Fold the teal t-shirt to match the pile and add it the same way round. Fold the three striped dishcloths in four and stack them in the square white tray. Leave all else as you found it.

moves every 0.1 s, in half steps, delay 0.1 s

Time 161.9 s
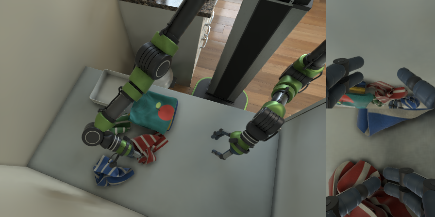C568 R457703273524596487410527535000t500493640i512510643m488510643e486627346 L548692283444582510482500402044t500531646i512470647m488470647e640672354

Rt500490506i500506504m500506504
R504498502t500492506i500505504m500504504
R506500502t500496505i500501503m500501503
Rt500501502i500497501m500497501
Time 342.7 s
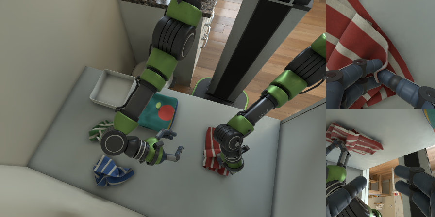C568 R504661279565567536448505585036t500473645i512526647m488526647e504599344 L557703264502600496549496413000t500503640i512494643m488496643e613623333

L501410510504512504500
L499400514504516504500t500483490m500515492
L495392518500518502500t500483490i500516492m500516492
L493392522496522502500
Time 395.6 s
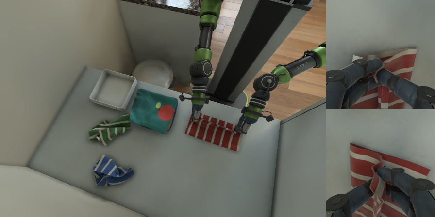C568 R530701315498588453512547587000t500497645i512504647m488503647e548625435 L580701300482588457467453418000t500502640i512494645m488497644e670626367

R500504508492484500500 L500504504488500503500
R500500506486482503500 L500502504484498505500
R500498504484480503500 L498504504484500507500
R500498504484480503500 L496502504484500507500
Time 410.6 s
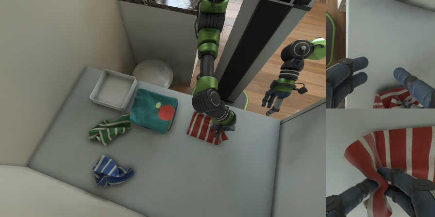C568 R556691300516599494408517536000t500490644i512504646m488503646e541630396 L604677318488591460474458413034t500526645i512475647m488475647e698612356

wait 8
R494498504498500496500
R486500507498500494500
R477502511495500488500
R467506514493500484500
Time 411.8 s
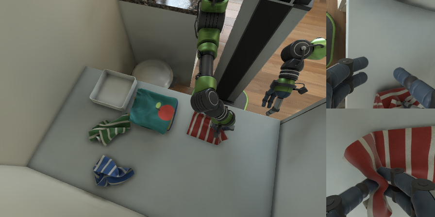C568 R555691301518598493408519536000t500490644i512504646m488503646e541630396 L604677318488591460474458413034t500526645i512475647m488475647e698612356

R463510516493500480500
R461512518493502480500
R461514518493502480500
R463516516491500480500
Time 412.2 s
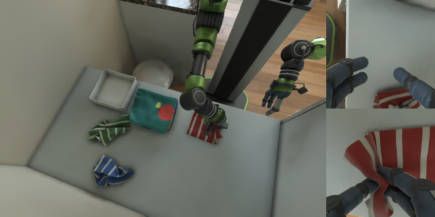C568 R549692303527596489411529535000t500490644i512503646m488503646e540630397 L604677318488591460474458413034t500526645i512475647m488475647e698612356

R463520516491500480500
R465522516491500480500
R465526516493500480500
R467530516493500480500
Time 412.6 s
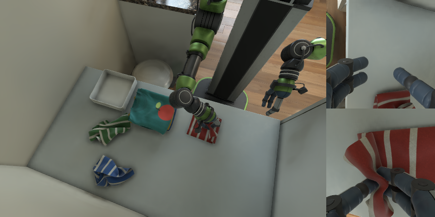C568 R544695305537592485415540534000t500490644i512503646m488503646e540630397 L604677318488591460474458413034t500526645i512475647m488475647e698612356

R471528512493500482500
R477522509495500486500
R486514507
hold
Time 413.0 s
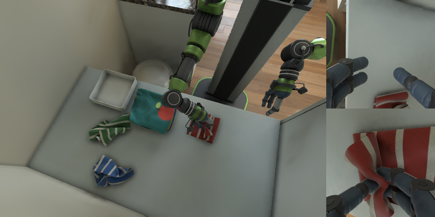C568 R540699306545587482419549532000t500490644i512503646m488503646e538630395 L604677318488591460474458413034t500526645i512475647m488475647e698612356

hold
hold
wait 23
R494500504498500498500
R490500507
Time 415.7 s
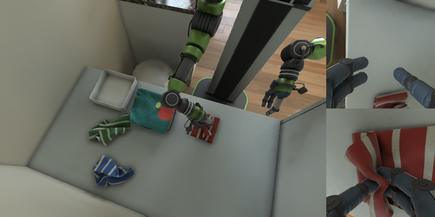C568 R539700307546587482419550532000t500490644i512503646m488503646e537630394 L604677318488591460474458413034t500526645i512475647m488475647e698612356

R484502509498500496500
R482502509498500496500
R482502509498500496500
R482502509498500496500t500527484i500477487
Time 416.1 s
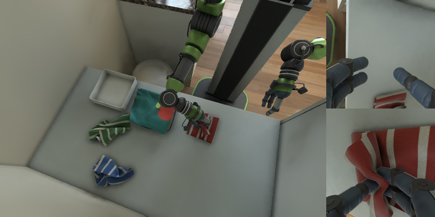C568 R537700308548586481420551531000t500490644i512503646m488503646e537630394 L604677318488591460474458413034t500526645i512475647m488475647e698612356

R486502509t500520489i500485491m500487492
R488502507t500508497i500498497m500499498
R490500507t500492501i500513500m500513501
R490500505t500496502i500508501m500509501
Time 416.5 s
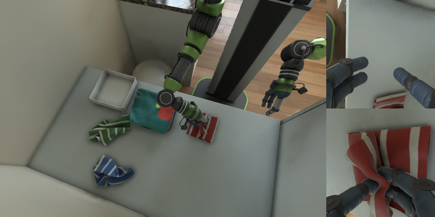C568 R535701309549585480421553531000t500491644i512506646m488505646e536630393 L604677318488591460474458413034t500526645i512475647m488475647e698612356

R490498507t500487502i500515501m500515501
R490498507t500495500i500506500m500506500
R490498507t500493500i500507500m500507500
R488500507t500497500i500503500m500503500
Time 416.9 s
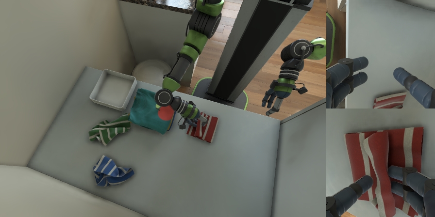C568 R533701309549585480421553531020t500481646i512518647m488518647e535630393 L604677318488591460474458413034t500526645i512475647m488475647e698612356

R484500507t500497500i500503500m500503500
R479500509t500497500i500503500m500502500
R473500512t500498500i500502500
R471498514t500498500i500502500m500502500
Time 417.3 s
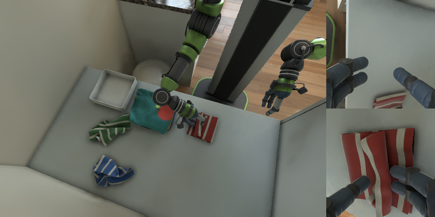C568 R531701310549585480421553531027t500477646i512522647m488521647e535630393 L604677318488591460474458413034t500526645i512475647m488475647e698612356

R471498514
R471498514
R471500514502500508500
R471500514507500514500
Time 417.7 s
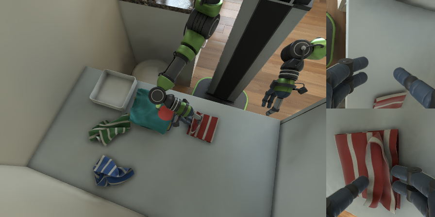C568 R526701312549585480421553531030t500476646i512523647m488523647e534630392 L604677318488591460474458413034t500526645i512475647m488475647e698612356

R473500512509500521500
R473500512509500523500
R473500512509500523500
R475500513509500523500t500496500i500504500m500504500
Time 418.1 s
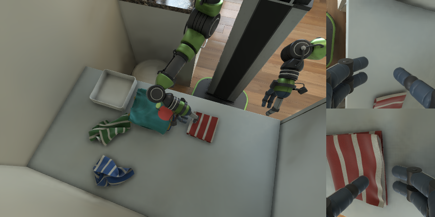C568 R522701314540590484416543533030t500476646i512523647m488523647e534630393 L604677318488591460474458413034t500526645i512475647m488475647e698612356

R479494511507504520500t500495500i500505500m500505500
R487486511507506516500
R490474509507512516500
R494464508507516516500t500497500i500504500m500504500
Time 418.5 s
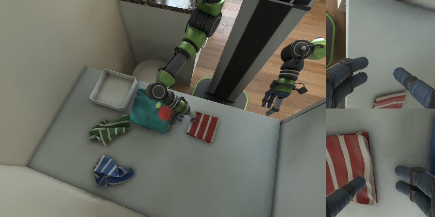C568 R518700315530594487413533536039t500471646i512527647m488527647e536630395 L604677318488591460474458413034t500526645i512475647m488475647e698612356

R499460510509520518500t500495500i500505500m500505500
R503460510509522518500
R507466512511530517500i500503500
R513472509511538515500
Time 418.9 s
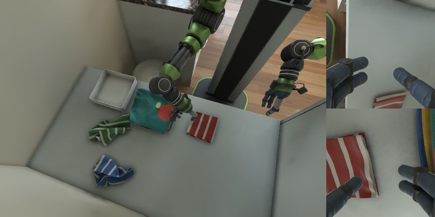C568 R518695317520597489415523547048t500467646i512532647m488532647e540630400 L604677318488591460474458413034t500526645i512475647m488475647e698612356

R521476509511544513500m500501500
R529478508511548513500
R536480506511550511500
R544482505513550511500
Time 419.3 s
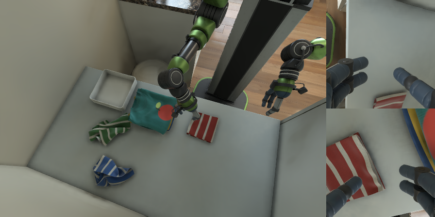C568 R520691318510599492426513566049t500466646i512533647m488533647e544630407 L604677318488591460474458413034t500526645i512475647m488475647e698612356

R554486505513550511500
R558490505511546511500
R554492503509540510500
R542496504506530508500
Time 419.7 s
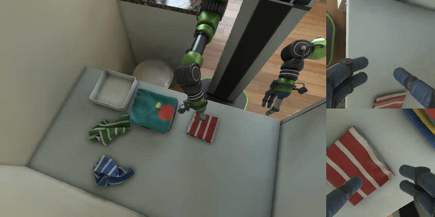C568 R528689319503600498445503584049t500466646i512533647m488533647e546630415 L604677318488591460474458413034t500526645i512475647m488475647e698612356

R526496502504520504500
R514498501
hold
hold
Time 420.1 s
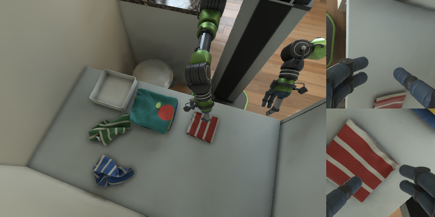C568 R533689319500600500455500589049t500466646i512533647m488533647e546629418 L604677318488591460474458413034t500526645i512475647m488475647e698612356

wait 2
R498506506498500500500t500501500i500499500m500499500
R498514508
R497526512496502500500
R497534514496504498500
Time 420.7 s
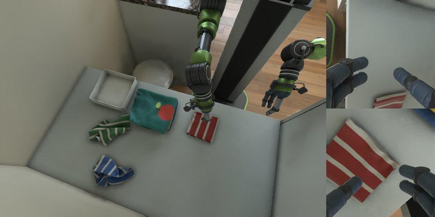C568 R533689319500600500455500589048t500467646i512532647m488532647e546629419 L604677318488591460474458413034t500526645i512475647m488475647e698612356

R495538514496506498500
R497540514496506498500
R497542512496504498500
R497542510496504498500
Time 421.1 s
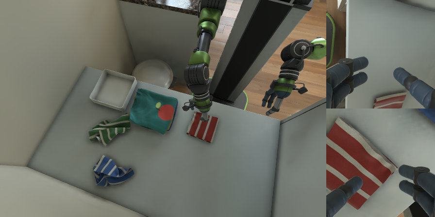C568 R532695321501600498457502590048t500467646i512532647m488532647e547629421 L604677318488591460474458413034t500526645i512475647m488475647e698612356

R498544508496504498500
R498542504
R500538502
R500530502
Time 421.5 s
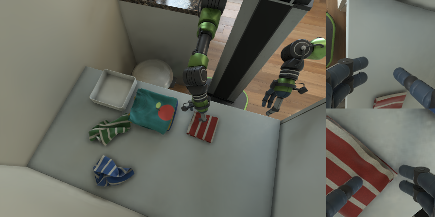C568 R532701322502600496459504591048t500467646i512532647m488532647e547629421 L604677318488591460474458413034t500526645i512475647m488475647e698612356

R500518502
Rt500501500i500499500m500499500
R500508500t500505499i500496500m500496500
R500508498498500500500t500511498i500492499m500492499
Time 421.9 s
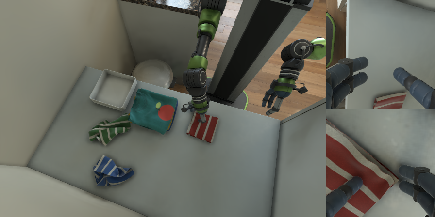C568 R532705322502600496460505591047t500467646i512532646m488532646e547629421 L604677318488591460474458413034t500526645i512475647m488475647e698612356

R502506496t500519495i500485497m500485497
R502506494t500526490i500477494m500477494
R504504494498500498500t500523490i500480494m500479494
R502500494t500511496i500488497m500488497
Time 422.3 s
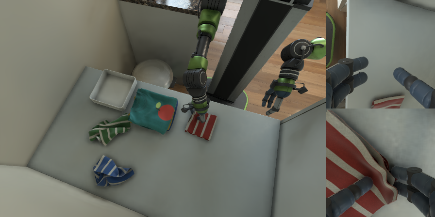C568 R532705322501600495460505591015t500486641i512518644m488518644e547629421 L604677318488591460474458413034t500526645i512475647m488475647e698612356

R502498496498500498500t500499503i500498501m500497501
R502498496t500496505i500501502m500500502
R504500496498500498500t500493505i500504502m500503502
Rt500489505i500508503m500508503
